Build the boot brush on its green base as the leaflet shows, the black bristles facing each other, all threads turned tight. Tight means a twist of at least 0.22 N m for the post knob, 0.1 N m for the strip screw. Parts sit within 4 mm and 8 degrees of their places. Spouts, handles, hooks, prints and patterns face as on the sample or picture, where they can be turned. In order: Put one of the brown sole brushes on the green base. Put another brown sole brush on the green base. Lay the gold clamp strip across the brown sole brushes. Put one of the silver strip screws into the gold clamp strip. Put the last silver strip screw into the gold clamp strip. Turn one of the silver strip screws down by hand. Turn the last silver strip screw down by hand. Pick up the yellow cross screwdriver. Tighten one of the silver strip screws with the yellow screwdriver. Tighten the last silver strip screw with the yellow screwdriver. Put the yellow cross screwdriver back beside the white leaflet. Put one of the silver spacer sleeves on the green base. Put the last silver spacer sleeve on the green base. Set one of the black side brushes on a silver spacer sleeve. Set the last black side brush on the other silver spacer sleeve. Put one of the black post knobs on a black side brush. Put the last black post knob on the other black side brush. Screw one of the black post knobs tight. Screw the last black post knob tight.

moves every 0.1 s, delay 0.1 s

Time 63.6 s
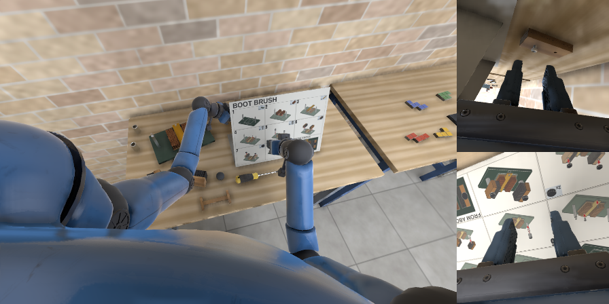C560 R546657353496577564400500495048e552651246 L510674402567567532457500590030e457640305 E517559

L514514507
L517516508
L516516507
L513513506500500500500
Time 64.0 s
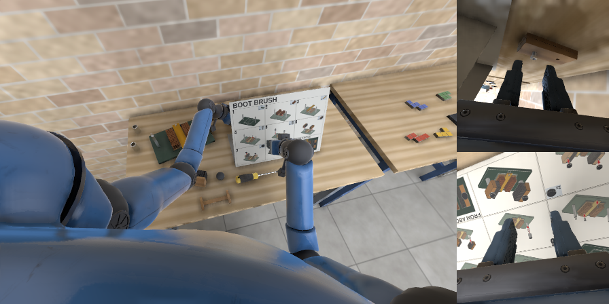C560 R546657353496577564400500495048e552651246 L516680405567567532457500590030e460638308 E517559

L509509505
L506506503
L503503501
hold
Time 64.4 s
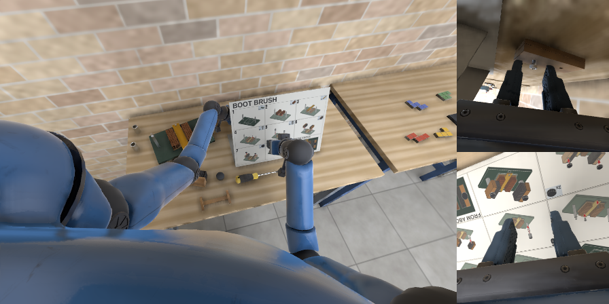C560 R546657353496577564400500495048e552651245 L520685407567567532457500590030e462635312 E517559

hold
L500500500500500500470
hold
L500499500
hold
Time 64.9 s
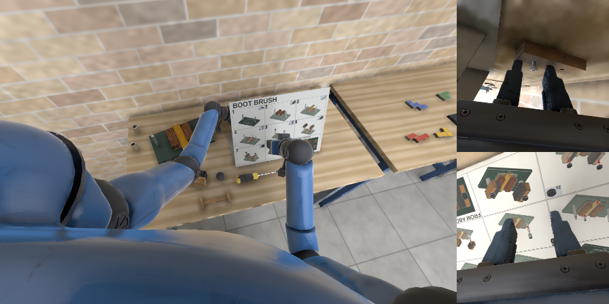C560 R546657353496577564400500495048e552651246 L520685407567567532457500590025e462635312 E517559

hold
hold
hold
hold
L500492500
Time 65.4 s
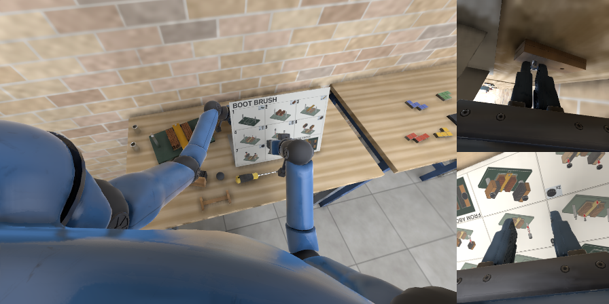C560 R546657353496577564400500495048e552651246 L520685407567567532457500590009e462635312 E517559

L499484499
L497479498500499500500
L492477496500497500500
L479477488499494501500
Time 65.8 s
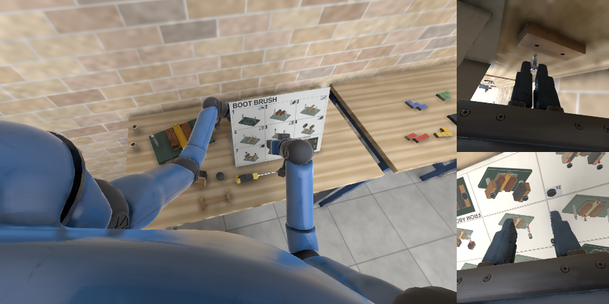C560 R546657353496577564400500495048e552651245 L519677407566567533455500589009e461637309 E517559

L466479481499492501500
L457483476499491501500
L453487473499490501500
L452492473499490501500
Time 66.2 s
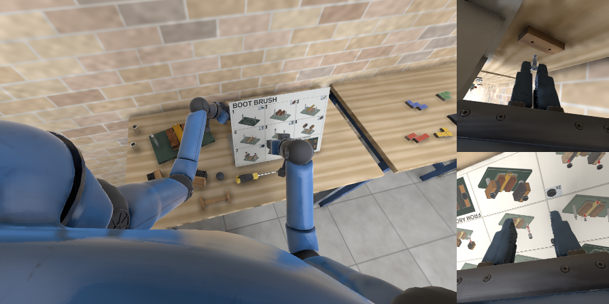C560 R546657353496577564400500495048e552651246 L503669398561569540445500583009e456643299 E517559

L452495473500491501500
L452497473500491500500
L451499472500490500500
L451501472500490500500
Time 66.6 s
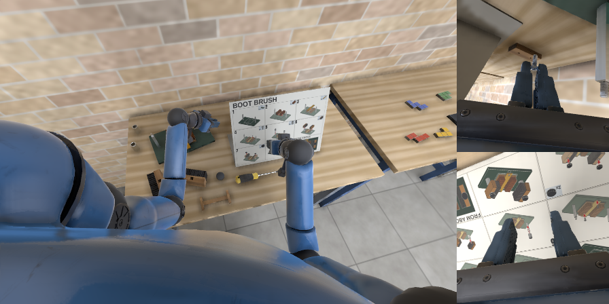C560 R546657353496577564400500495048e552651245 L479667384553569550431500573009e449650279 E517559

L451504473500490499500
L452507473501490499500
L454510474501490500500
L462514479501491500500
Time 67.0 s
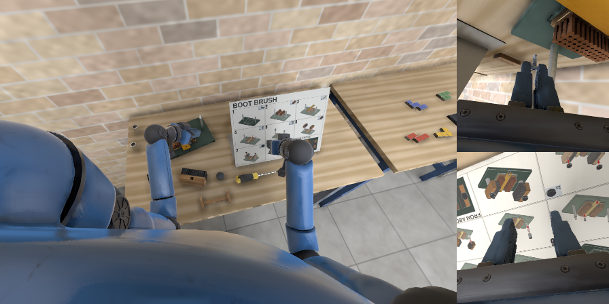C560 R546657353496577564400500495048e552651246 L460669374546568557422500563009e448652267 E517559

L470517485501493499500
L482517491500495499500
L492514496500496500500
L497508498
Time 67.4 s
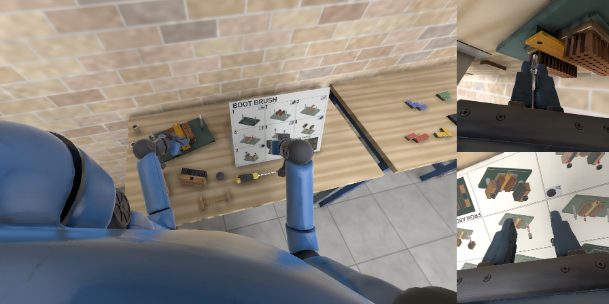C560 R546657353496577564400500495048e552651246 L449676368541567562417501555009e450652258 E517559

hold
hold
hold
L500500500499500501500
L500500500498500502500
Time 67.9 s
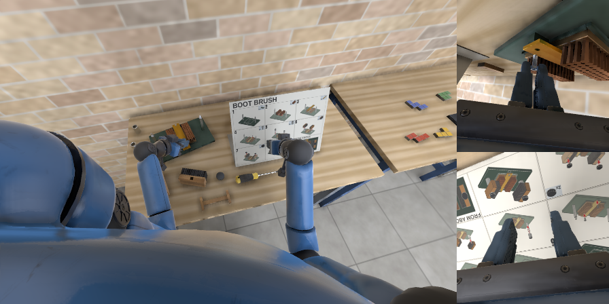C560 R546657353496577564400500495048e552651246 L449677367540568562416500554009e451652257 E517559

L500500500
L500501500499500501500
L500501500499500501500
L500500500498500501500
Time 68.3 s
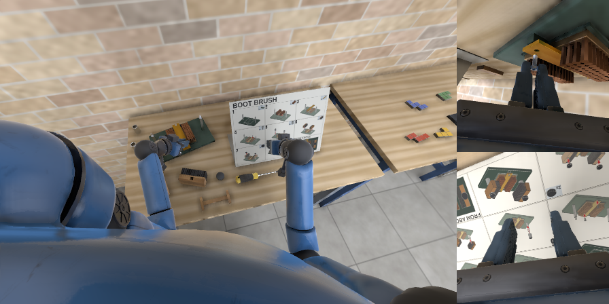C560 R546657353496577564400500495048e552651246 L449677368539570560416500554009e450652258 E517559

L500500500498500502500
L500501500
L500501500499500501500
L500501500498500501500
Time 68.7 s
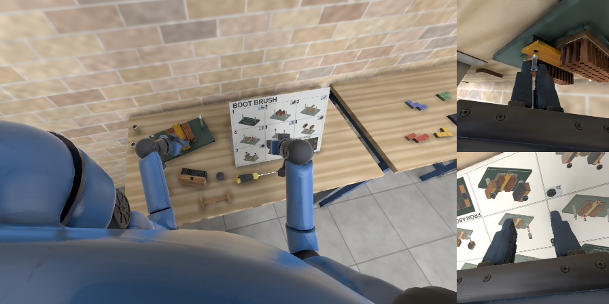C560 R546657353496577564400500495048e552651246 L449678368537572559416499554009e450652258 E517559

L500500500498501502500
L499500500
L499500500499500501500
L500501500
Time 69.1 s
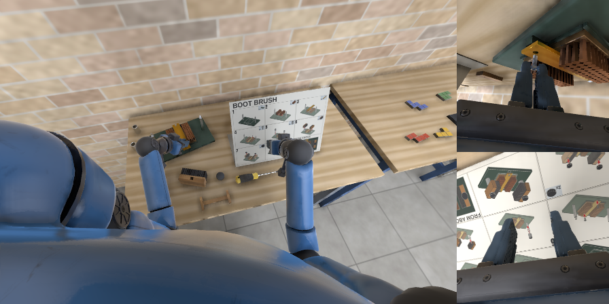C560 R546657353496577564400500495048e552651246 L449678368536574557416499555009e450652259 E517559

L500501500499500501500
L500502499499500501500
L500503499
L500504500
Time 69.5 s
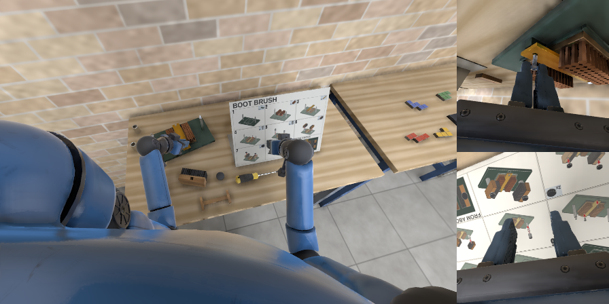C560 R546657353496577564400500495048e552651246 L449679367535575556416498555009e450652260 E517559

L500503500
L500503500
hold
hold
L500498500
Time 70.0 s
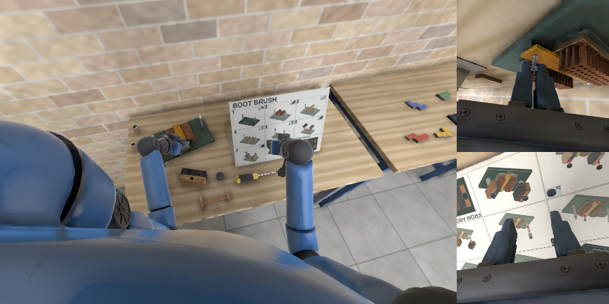C560 R546657353496577564400500495048e552651246 L448679368535575556416498555009e450652260 E517559

L500495500
L500495500
L500497500
hold
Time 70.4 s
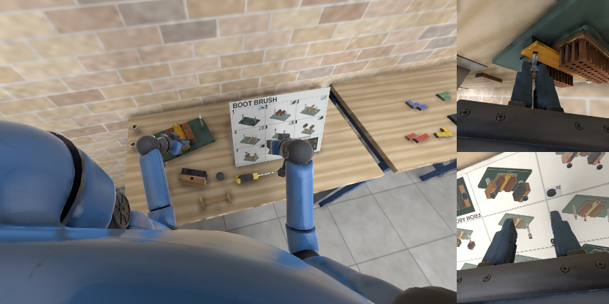C560 R546657353496577564400500495048e552651245 L449678367535575556416498555009e450652260 E517559

hold
L501501500
L501503500
L501504500
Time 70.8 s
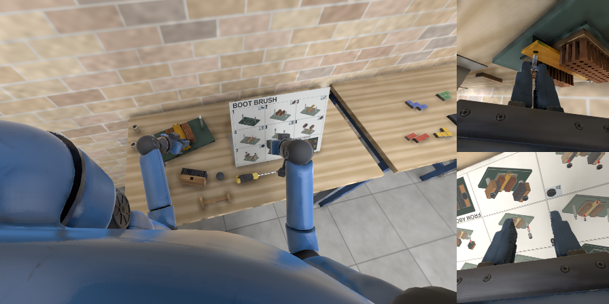C560 R546657353496577564400500495048e552651246 L449678368535575556416498555009e450652260 E517559

L500503500
L500503499
L500503499
hold
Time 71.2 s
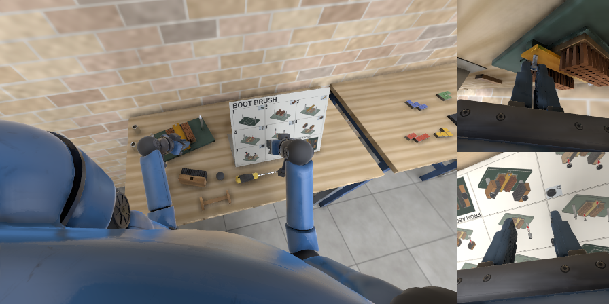C560 R546657353496577564400500495048e552651246 L449680368535575556416498555009e450652259 E517559

hold
hold
L500501500
L500502499
L500502499
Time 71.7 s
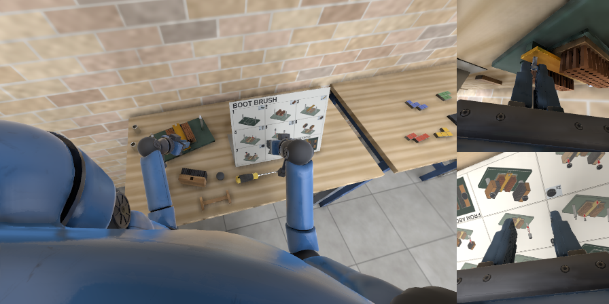C560 R546657353496577564400500495048e552651246 L449680368535575556416498555009e450652259 E517559

L500503499
hold
hold
hold
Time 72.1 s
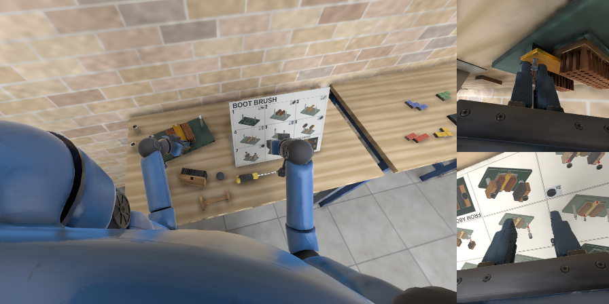C560 R546657353496577564400500495048e552651246 L449681368535575557416498555009e450652259 E517559

L500499500
L500496500
L500492500
L500492500
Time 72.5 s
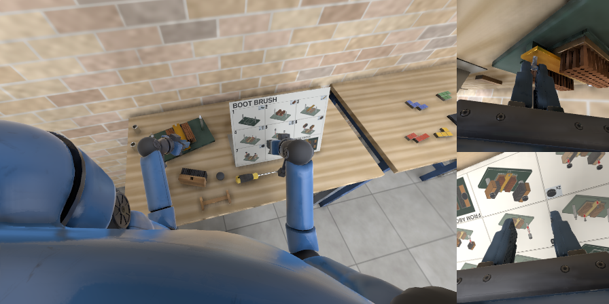C560 R546657353496577564400500495048e552651245 L449679367535575556416498555009e450652259 E517559

L500495499
hold
hold
hold
L500501501501500500500
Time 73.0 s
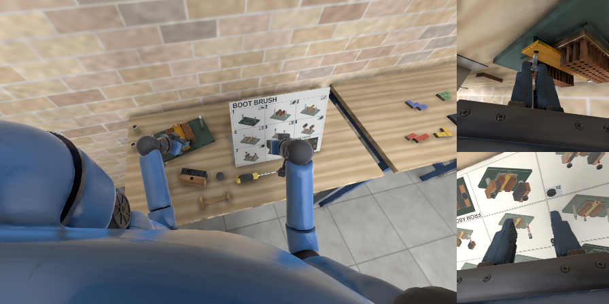C560 R546657353496577564400500495048e552651246 L449678367535575556416498555009e450652260 E517559

L500503501501499501500
L500504500
L501503500
L500503500
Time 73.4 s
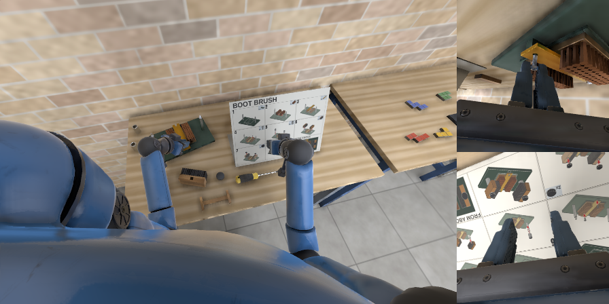C560 R546657353496577564400500495048e552651246 L449679368534575557416497554009e450652259 E517559

L500503500
hold
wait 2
L500501499
L499503499
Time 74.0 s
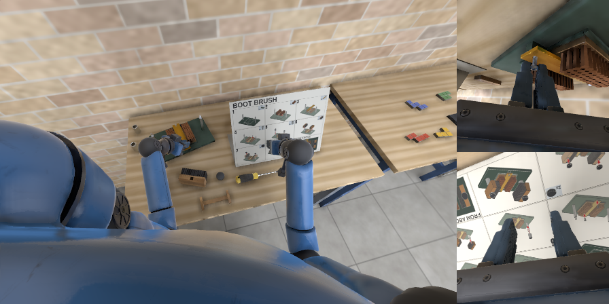C560 R546657353496577564400500495048e552651246 L449680368534575557416497554009e450652259 E517559

L499503499
L500503499
hold
hold
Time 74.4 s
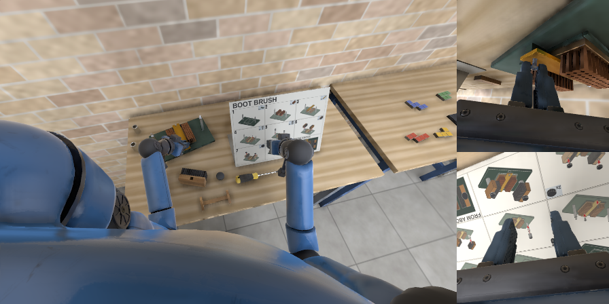C560 R546657353496577564400500495048e552651246 L449681367534575557416497554009e450652258 E517559

hold
hold
L500500500500500500510
L500500500500500500509
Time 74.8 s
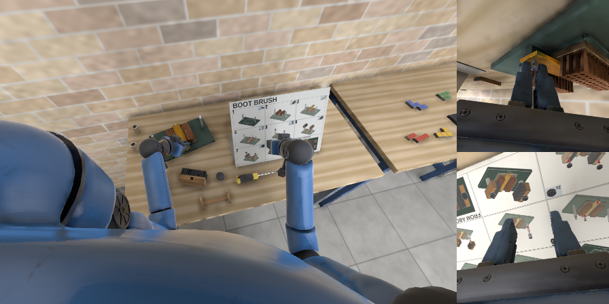C560 R546657353496577564400500495048e552651245 L449681367534575557416497554009e450652258 E517559

hold
hold
hold
hold
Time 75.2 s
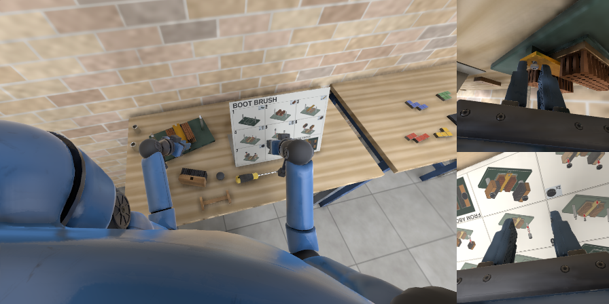C560 R546657353496577564400500495048e552651246 L449682367534575557416497554018e450652258 E517559

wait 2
L498492497
L497485494
L497484494499499499500
L497485496497496497500
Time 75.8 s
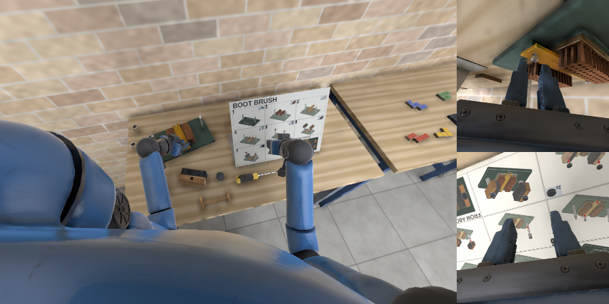C560 R546657353496577564400500495048e552651246 L448677366534575557415498553018e450652258 E517559

L496488499493489493500
L495491502488481489500
L494491506483474486500
L494493509480468484500
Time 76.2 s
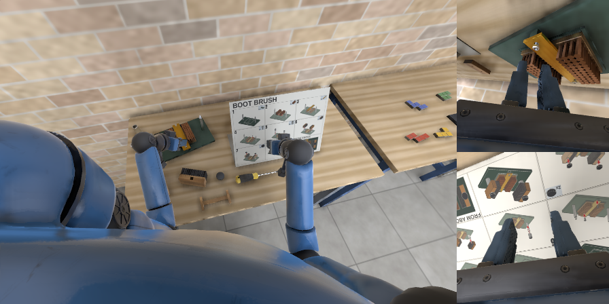C560 R546657353496577564400500495048e552651246 L446672366532578554407515533018e449652261 E517559

L493495512480465483500
L493496514480463484500
L492497515481462485500
L492497515482462486500
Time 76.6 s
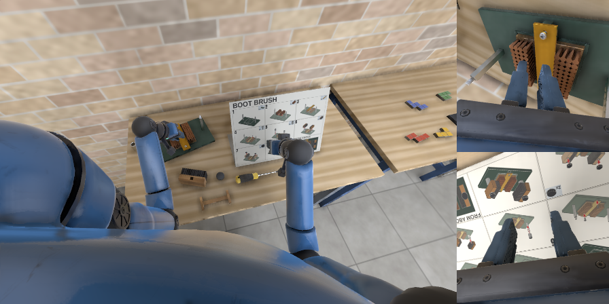C560 R546657353496577564400500495048e552651246 L443670372525586544412540473018e446651273 E517559

L493498515482461487500
L493499516483460488500
L492500516484460490500
L493501516485459491500
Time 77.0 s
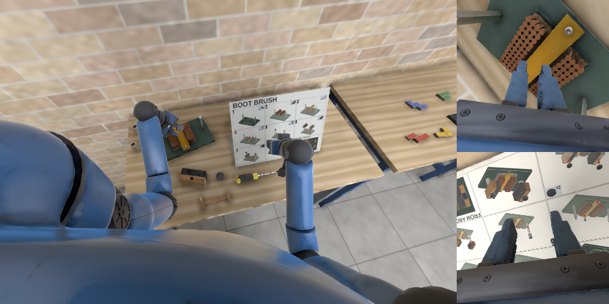C560 R546657353496577564400500495048e552651246 L439670379518593531461536415018e443647289 E517559

L493501516486459492500
L492501516486458493500
L493502516486457494500
L493503516488457495500
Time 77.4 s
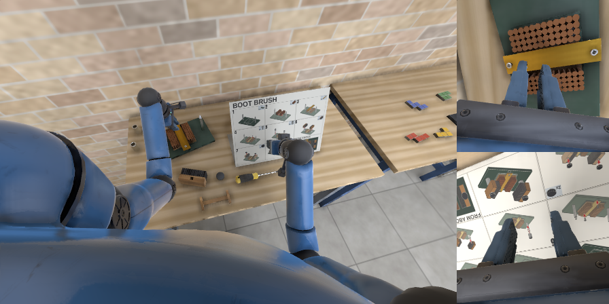C560 R546657353496577564400500495048e552651246 L436671387512597520525517405018e442642301 E517559

L493504516489458497500
L493505515489457499500
L494506514490456500500
L494507513491458500500
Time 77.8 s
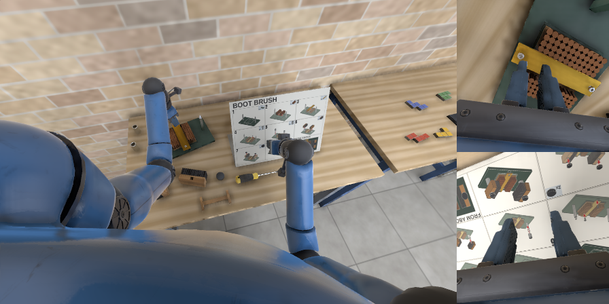C560 R546657353496577564400500495048e552651245 L433673394505599509579501439018e442635312 E517559

L495508510493463501500
L496508507494469502500
L498508504496478502500
L499505502498487502500
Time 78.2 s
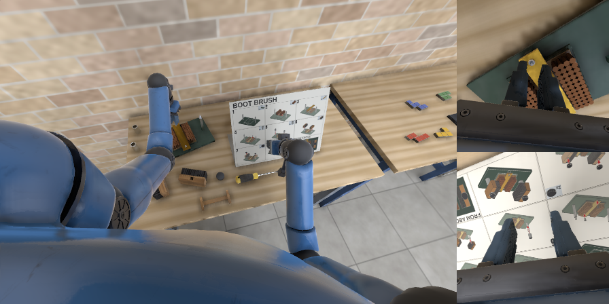C560 R546657353496577564400500495048e552651245 L431677397501600501598499479018e441631318 E517559

L500503500499494501500
L500500500500498500500
hold
hold
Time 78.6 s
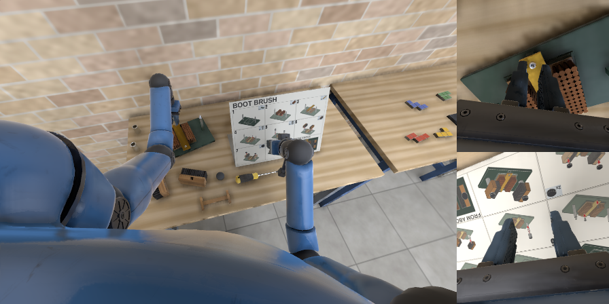C560 R546657353496577564400500495048e552651246 L431678397500600499599500488018e442630319 E517559

L500506499
L500511499
L500512499
L500511500501500500482
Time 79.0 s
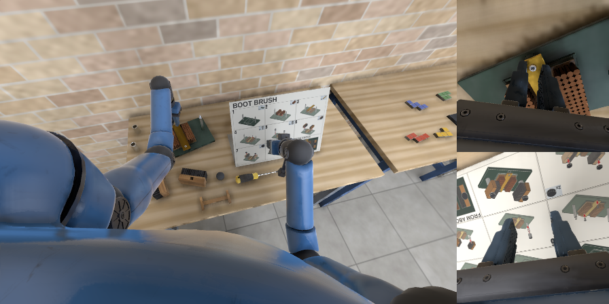C560 R546657353496577564400500495048e552651245 L431682397500600499599500487018e442630318 E517559

L500507500
hold
hold
hold
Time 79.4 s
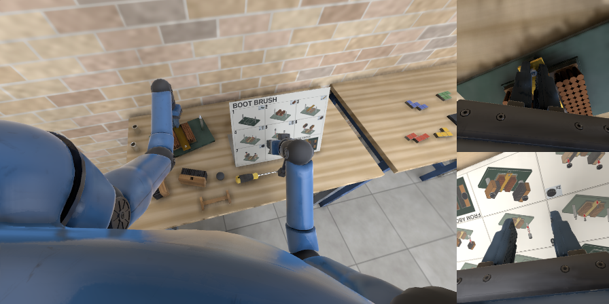C560 R546657353496577564400500495048e552651245 L431684397500600500599500487010e442631318 E517559

hold
L500499499500504500500
L500499500500525500500
L500499500500547500500
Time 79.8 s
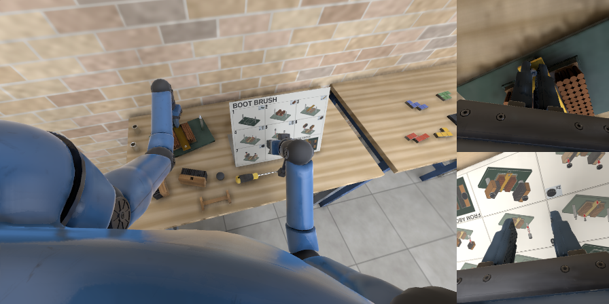C560 R546657353496577564400500495048e552651245 L431684397500600500596500471009e442631318 E517559

L500499500500556500500
L500499499500557500500
L500499499500557500500
L500499499500557500500
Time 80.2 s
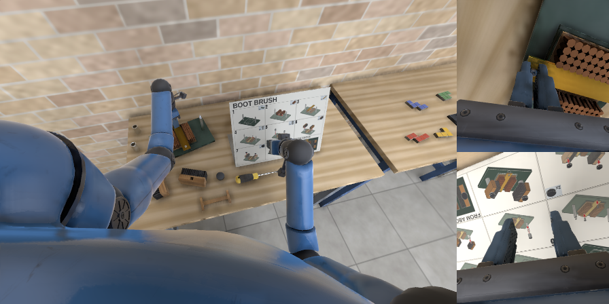C560 R546657353496577564400500495048e552651245 L431684397500600500550500413009e442631318 E517559

L500499499500558500500
L501500499500558500500
L501500499500558500500
L501500498500557500500
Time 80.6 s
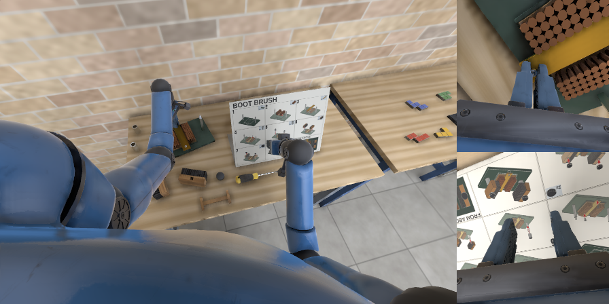C560 R546657353496577564400500495048e552651245 L431684397500600500464500407009e442630318 E517559

L500500498499558500500
L500500498499558500500
L500500498500558500500
L500500498500557500500
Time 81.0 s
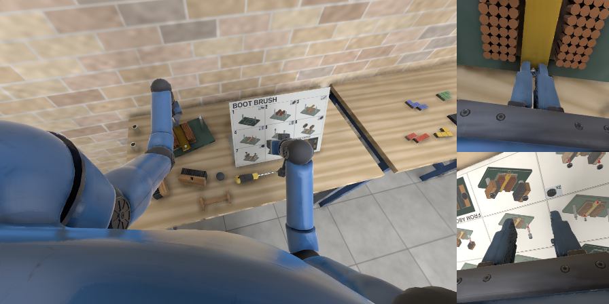C560 R546657353496577564400500495048e552651245 L431684397500600500402500480009e442630318 E517559

L500500498499557500500
L500500498499557501500
L500500498500558501500
L499500498500558500500
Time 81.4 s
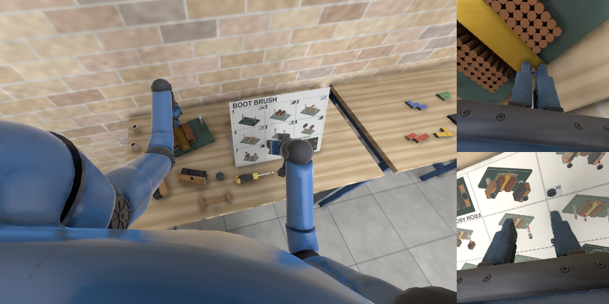C560 R546657353496577564400500495048e552651245 L431684397500600500422500563009e442630318 E517559

L499500498500558500500
L499500498500557500500
L499500498500557501500
L499500498500557501500
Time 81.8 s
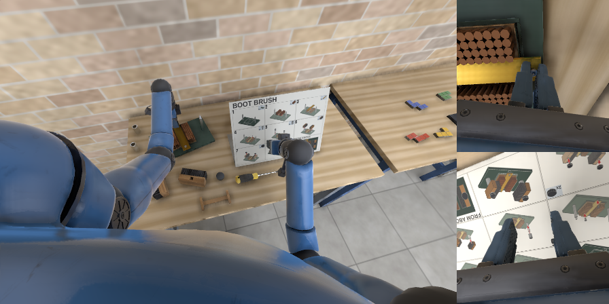C560 R546657353496577564400500495048e552651245 L431684397500600501499499600009e442631318 E517559

L499500499500558500500
L499500499499558500500
L499500499500558501500
L499500499500554500510
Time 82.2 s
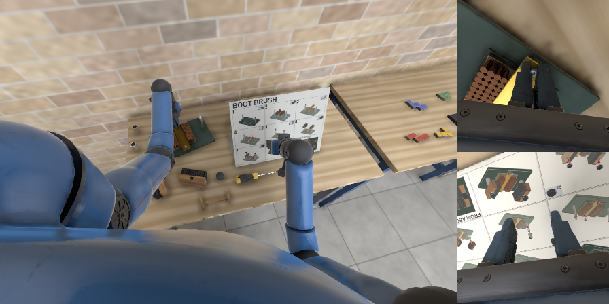C560 R546657353496577564400500495048e552651246 L431684397500600500577500564009e442631318 E517559

L499500499500533500508
hold
hold
L500499500500500500500
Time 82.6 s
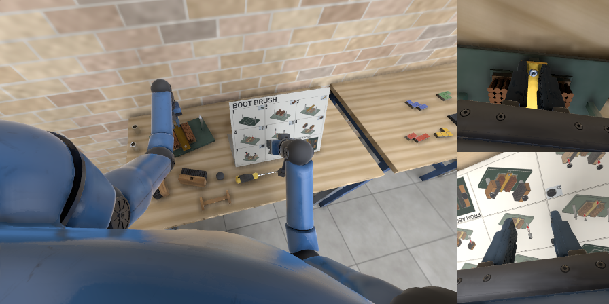C560 R546657353496577564400500495048e552651245 L431684397500600500592500539019e442631318 E517559

L500499500
hold
hold
L500500500500475500500
L500500500500451500500
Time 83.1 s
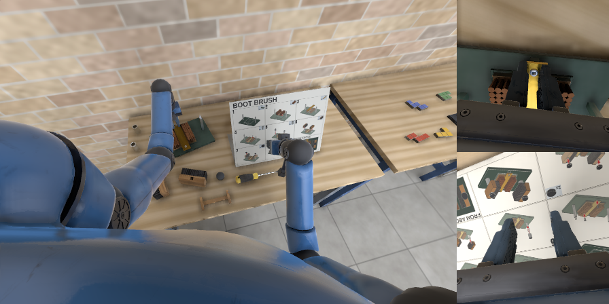C560 R546657353496577564400500495048e552651245 L431684397500600500590500543017e442631318 E517559

L500500500500443500500
L500499500500442500500
L500499500500442500500
L500500500500443500500
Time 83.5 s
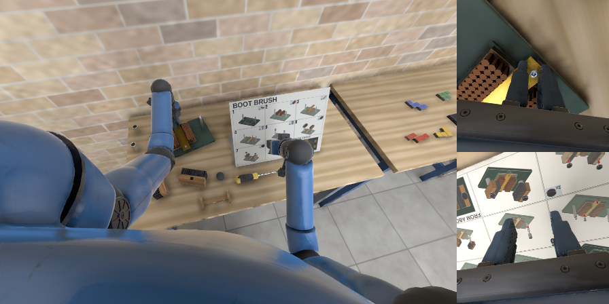C560 R546657353496577564400500495048e552651246 L431684397500600500525500597017e442631318 E517559

L500500499500443500500
L500500499500442500500
L500500500500442500500
L500499500500442500500
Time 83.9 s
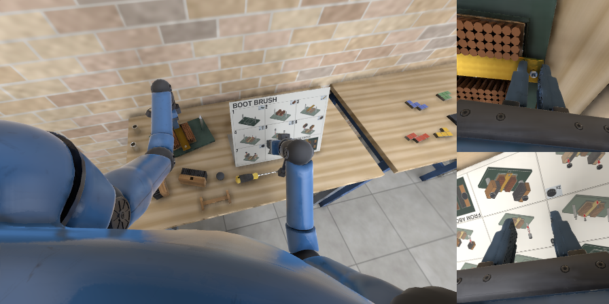C560 R546657353496577564400500495048e552651245 L431684397500600500450500586017e442631318 E517559

L500499500500442500500
L500500500500443500500
L500500500500443500500
L500499500500442500500
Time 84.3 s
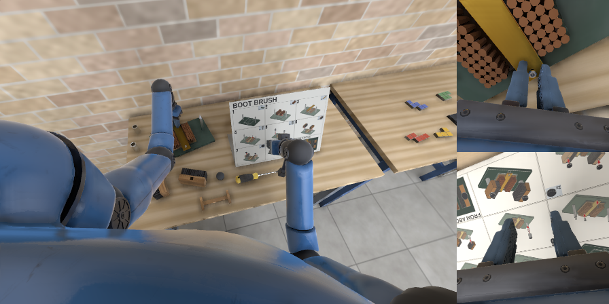C560 R546657353496577564400500495048e552651245 L431684397499600500400499505017e442631318 E517559

L500499500500442500500
L500500499500442499500
L500500499500442499500
L500500500500443500500
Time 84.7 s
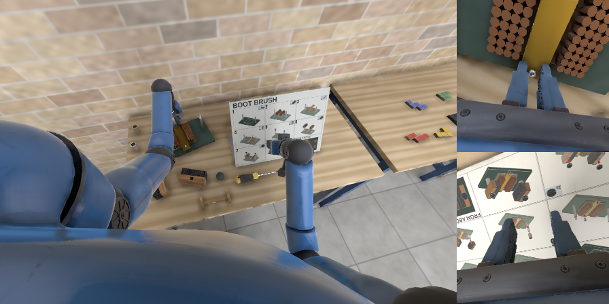C560 R546657353496577564400500495048e552651245 L431684397500600500433500425017e442630318 E517559

L500500500500443500500
L500499500500442500500
L500499500500442500500
L500500500500443500500
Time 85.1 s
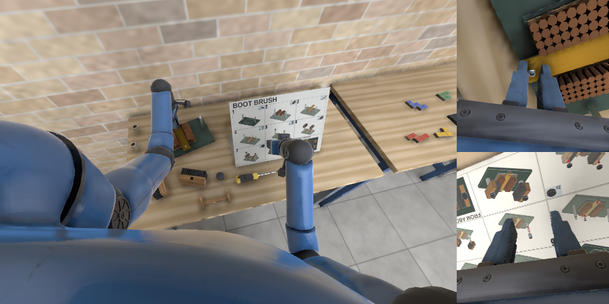C560 R546657353496577564400500495048e552651245 L431684397500600500516500401017e442630318 E517559

L500500500500442500500
L500500500500442500500
L500499500500443500500
L500499499500446500482
